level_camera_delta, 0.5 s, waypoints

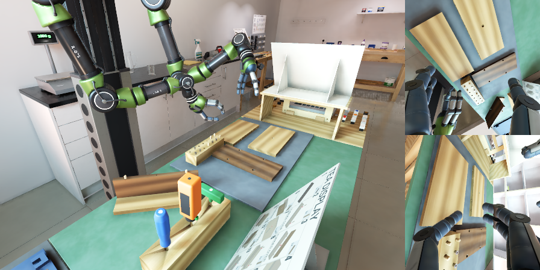R 77 395 977, 87 48 0, 48 -86 -19, 36, tips 0 -27 145, 12 26 147, -12 26 147. L 212 284 983, 2 97 -23, 32 -22 -92, 126, tips 0 75 145, 12 -74 146, -12 -74 146. Base. Camera 534, -1 46 89, 100 1 0

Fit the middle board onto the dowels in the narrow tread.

R501500500500500500501t500499500i500500500m500500500 L661625523522443509500t500499500i500500500m500500500 B500500500
